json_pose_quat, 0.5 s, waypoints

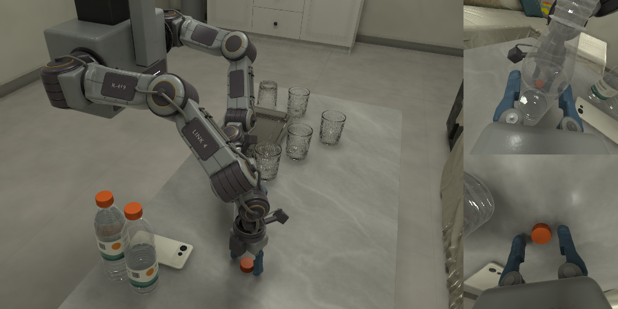R 497 -273 25, 0 0 -100, 93 -37 0, 52. L 458 -175 129, 54 -82 -21, -84 -55 -1, 60. Base. Camera 649 -804 701, -28 77 -58, 93 37 3
{"right": {"position": [0.497, -0.273, 0.025], "rotation": [0.003, -0.828, -0.561, 0.001], "gripper": 0.052}, "left": {"position": [0.458, -0.175, 0.129], "rotation": [0.295, 0.683, -0.372, 0.555], "gripper": 0.060}, "base": [0.000, 0.000, 0.000]}

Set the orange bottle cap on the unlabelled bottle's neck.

{"right": {"position": [0.498, -0.273, 0.015], "rotation": [0.002, -0.827, -0.562, -0.001]}, "left": {"position": [0.457, -0.175, 0.129], "gripper": 0.054}}
